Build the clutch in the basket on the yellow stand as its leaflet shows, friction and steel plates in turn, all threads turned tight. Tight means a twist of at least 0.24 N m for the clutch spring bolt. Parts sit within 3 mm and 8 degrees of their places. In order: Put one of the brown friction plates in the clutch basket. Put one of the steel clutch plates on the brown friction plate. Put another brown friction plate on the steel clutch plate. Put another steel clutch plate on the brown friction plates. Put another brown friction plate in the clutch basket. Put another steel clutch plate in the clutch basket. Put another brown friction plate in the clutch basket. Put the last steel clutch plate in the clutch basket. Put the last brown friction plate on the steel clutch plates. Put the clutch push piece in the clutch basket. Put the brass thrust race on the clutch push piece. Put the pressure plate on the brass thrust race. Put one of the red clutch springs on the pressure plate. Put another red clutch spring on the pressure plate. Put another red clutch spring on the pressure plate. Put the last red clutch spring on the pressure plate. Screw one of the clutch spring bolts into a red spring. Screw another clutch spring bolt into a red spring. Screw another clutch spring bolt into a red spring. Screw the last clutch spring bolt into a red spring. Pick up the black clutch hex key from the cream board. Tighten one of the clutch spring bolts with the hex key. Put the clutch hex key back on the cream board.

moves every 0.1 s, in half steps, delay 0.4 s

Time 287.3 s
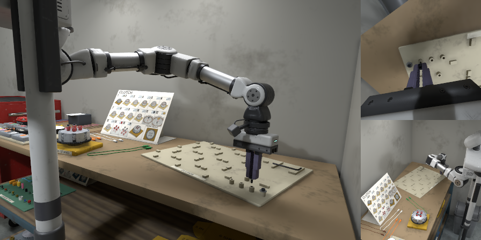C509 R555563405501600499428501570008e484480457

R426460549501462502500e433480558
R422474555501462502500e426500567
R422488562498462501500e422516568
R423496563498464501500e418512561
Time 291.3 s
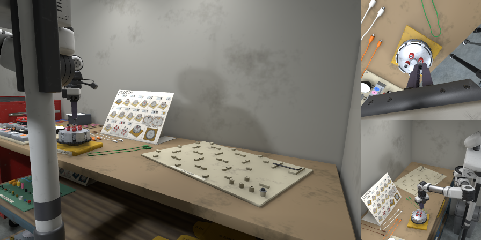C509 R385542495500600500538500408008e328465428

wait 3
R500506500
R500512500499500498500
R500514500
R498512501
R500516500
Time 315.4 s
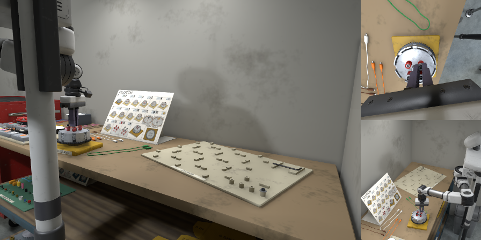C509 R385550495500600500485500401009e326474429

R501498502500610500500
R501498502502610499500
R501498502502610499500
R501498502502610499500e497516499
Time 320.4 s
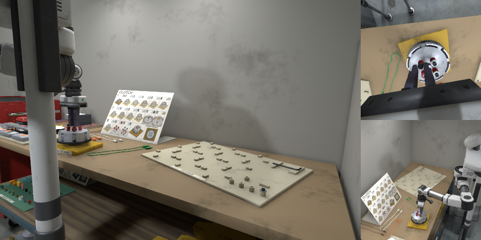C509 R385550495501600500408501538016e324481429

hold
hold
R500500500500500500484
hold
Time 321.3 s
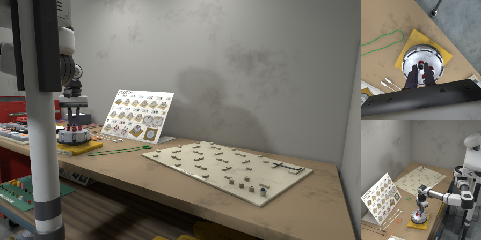C509 R385550495500600501410501457012e325479429

R500500500500542500500
R500500500499580498500
R500500500499598498500
R500500500502600499500
R503500501502600499500
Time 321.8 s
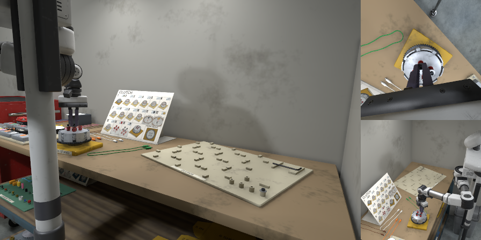C509 R385550495500600501409501459009e325479429

R503500501500602500500
R502498499499602498500e498516501
R500498500501602497500
R500498500501602497500
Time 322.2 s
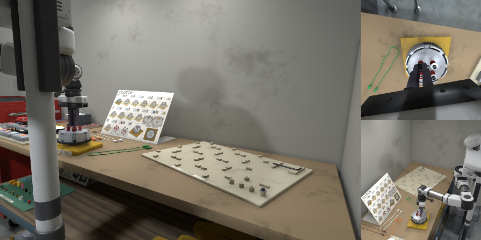C509 R385550495501600500403500524009e325481429

R500498500500602500500
R500500500500602500500
R500500500500602500500
R500500500502602499500
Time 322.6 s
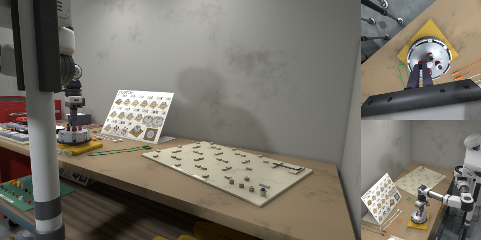C509 R385550495501600500446500584009e324483429

R500500500502602499500
R500500500500602500500e498514501
R500500500500602500500
R501500502500602500500
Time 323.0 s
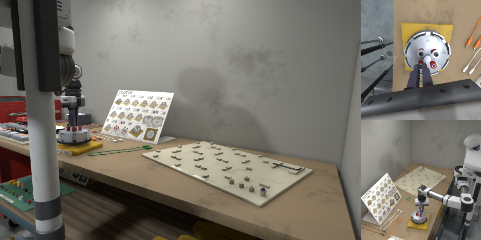C509 R385550495501600500519500598008e324485429

R501500502502602499500
R502500499502602499500
R502500499500602500500
R500500500500602500500
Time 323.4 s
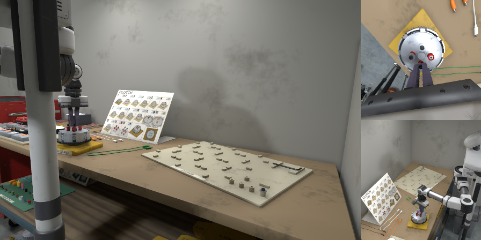C509 R385550495501600500575500566009e324487429

R501500502499596498510
R502500499500560500507e497510497
R502500499500522500500
hold
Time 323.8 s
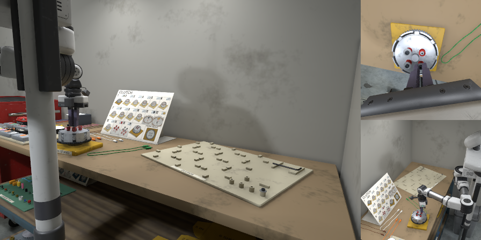C509 R385550495500600500599500487009e324488429

hold
hold
hold
R498482501
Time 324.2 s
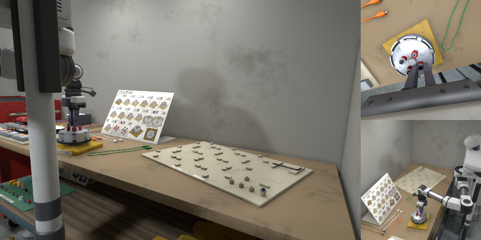C509 R385550495500600500583500444016e324489429

R504466501500498500500
R537466504500484500500
R572476506500470500500
R591486506500464500500
R598496501500462500500
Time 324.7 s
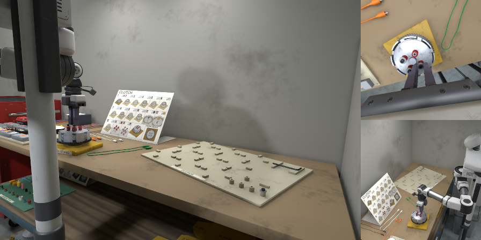C509 R385548495500600500583500444016e324488429

R599500497500462500500
R599500492500462500500
R600500488500460500500
R598500484500460500500
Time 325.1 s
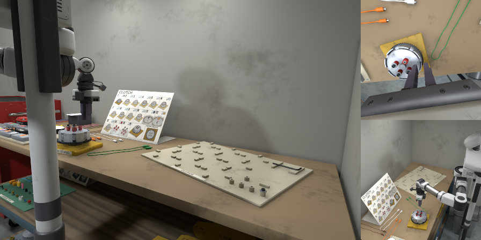C509 R398543496500600500592500460016e328484440

R597500480500462500500
R596500477500462500500
R594500471502460499500
R592500467502460499500
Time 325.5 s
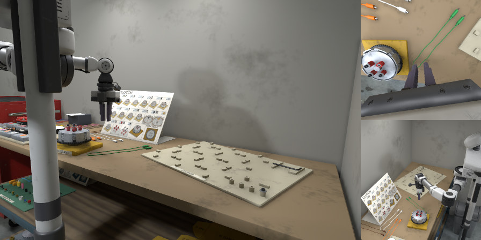C509 R420543495500600500599500488016e338481458

R592500461500462500500
R592500459500462500500
R588500456499460498500
R587500452499460498500
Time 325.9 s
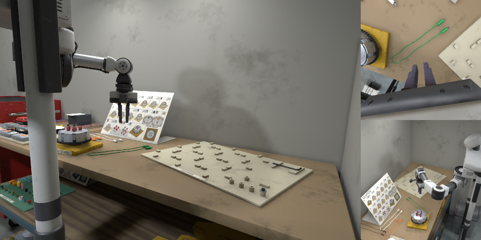C509 R443543489500600500598500521016e353477473

R584500449500462500500
R582500445500462500500
R582500443502460499500
R581500442502460499500
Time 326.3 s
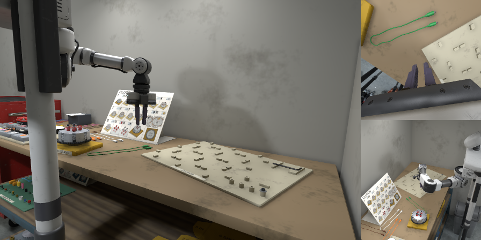C509 R461543482500600500589500545016e372474485

R579498440499462498500
R578500438499462498500
R575500437500460500500
R574500433500460500500
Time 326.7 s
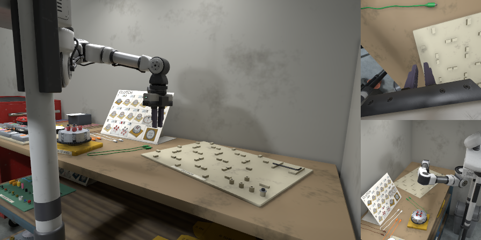C509 R481543468499600501570500571016e393471491

R574500433499462498500
R574500433501462497500
R574500433502462499500
R573500432500462500500
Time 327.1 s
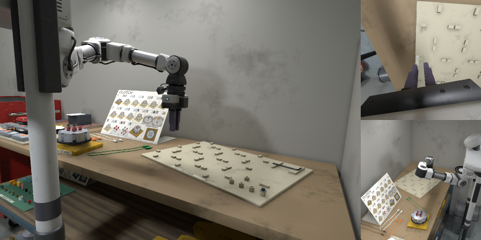C509 R498543455499600500546500589016e416469492

R571500432499460498500
R571500432499460498500
R571498432500462500500
R573500432502462499500
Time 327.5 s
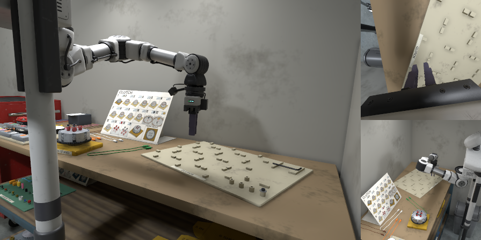C509 R515543440500600500520500598016e438467488

R573500432501462497500
R573500432499462498500
R572506434499462498500
R573512436501462497500
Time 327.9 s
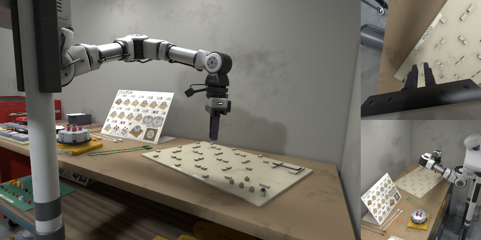C509 R529543427500600500494500600016e457467479

R572526439501462497500
R567542444499462498500
R553562458499464498500
R539572471499466498500
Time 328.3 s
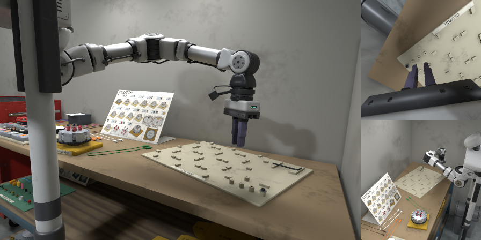C509 R547544411500600500462500592016e474469465

R520566484500476500500
R507550495500488500500
R501528502
hold
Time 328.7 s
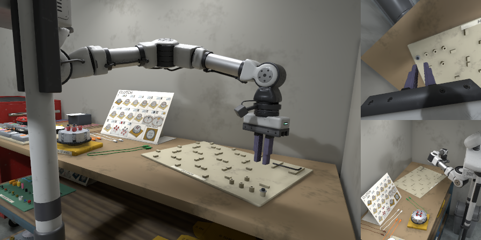C509 R560555400500600500438500578016e487476451

R500500500
hold
hold
hold
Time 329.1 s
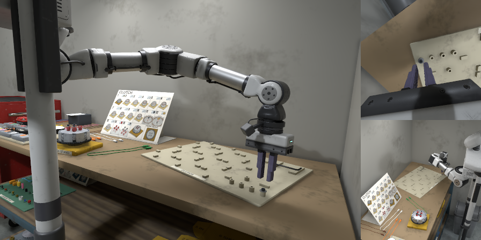C509 R561564399500600500431500572016e490482448

R497512499
R497526499499498498500
R497530499
R498526501
R498520501
R500516500
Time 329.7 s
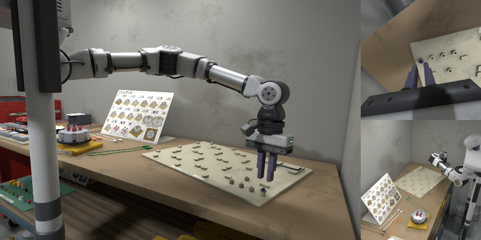C509 R561565399500600500431500573016e490482448

hold
hold
R500500500500500500484
hold
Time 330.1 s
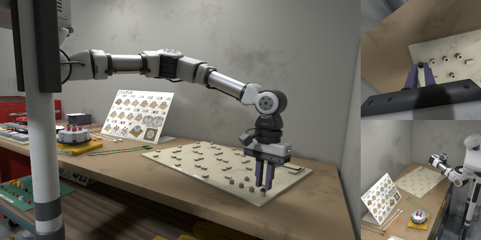C509 R561570398501600500431501572016e490485448

hold
hold
hold
hold
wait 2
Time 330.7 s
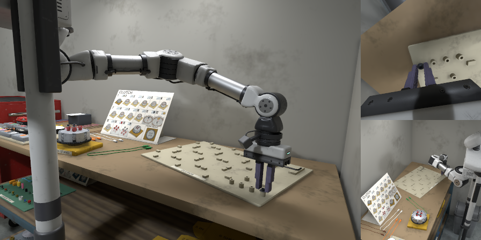C509 R561571398501600500431501572016e490486448

R500490500
R500482500
R500474500
R498468501500498500500
R495448504500488500500
R486428509500476500500
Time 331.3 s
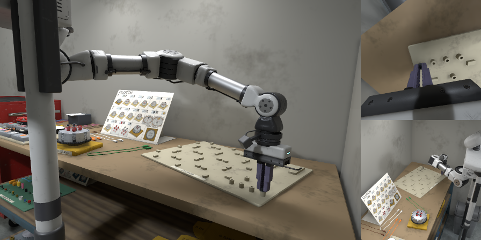C509 R561571398501600500431501572007e490485448

R471416519500466500500
R456418531500462500500
R443430542500462500500
R433444549501464502500e442454557
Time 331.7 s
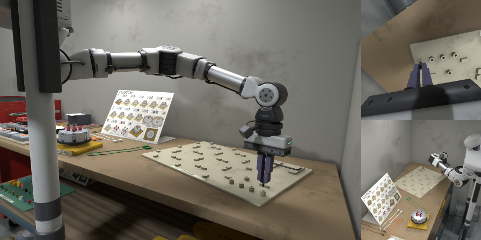C509 R560563399501600500428501569007e489481449

R426462556499464503500e434482570
R421478560499462503500e430496572
R419492565499462503500e426512573
R420498567501462502500e422508566
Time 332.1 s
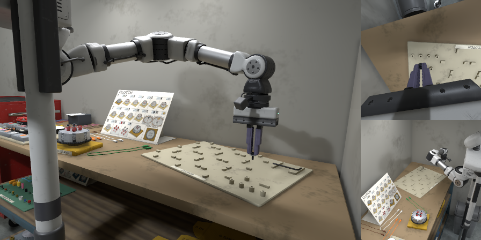C509 R551546405502600500412502548007e480468458

R420500569500462500500e416494555
R422500568500462500500e411488548
R422500568501464502500e410512551
R423502570499464503500e407520548
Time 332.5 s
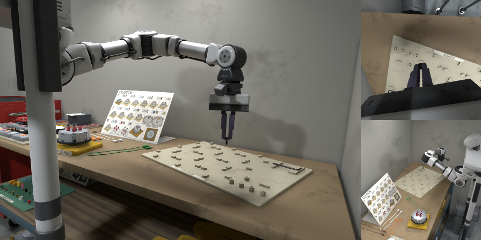C509 R535540417501600500402501522007e465466473

R425502571499462503500e403504537
R425500569501462502500e399492527
R423498570500464500500e396490518
R423500570500464500500
